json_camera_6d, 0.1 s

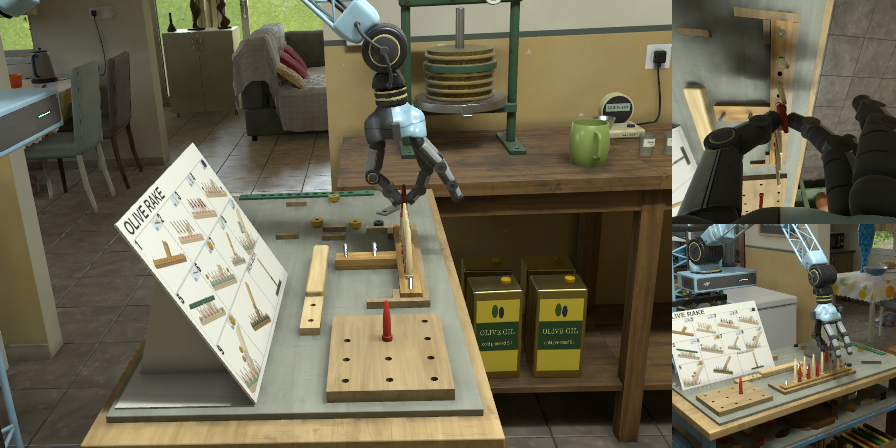R 129 -57 1377, 15 93 34, 99 -13 -8, 4, tips 0 -15 175, 30 96 176, 0 12 177, -30 97 176. Base. Camera 565, -5 -94 -34
{"arm": {"position": [0.129, -0.057, 1.377], "rotation": [0.027, -0.345, 0.938, 0.988, -0.134, -0.078], "gripper": 0.004, "thumb": [0.000, -0.015, 0.175], "index": [0.030, 0.096, 0.176], "middle": [0.000, 0.012, 0.177], "ring": [-0.030, 0.097, 0.176]}, "base": [0.000, 0.000, 0.000]}

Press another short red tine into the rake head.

{"arm": {"position": [0.130, -0.053, 1.379], "rotation": [0.027, -0.346, 0.938, 0.988, -0.135, -0.078], "gripper": 0.000, "thumb": [0.000, 0.015, 0.158], "index": [0.030, 0.096, 0.176], "middle": [0.000, -0.032, 0.147], "ring": [-0.030, 0.097, 0.176]}, "base": [0.000, 0.000, 0.000]}
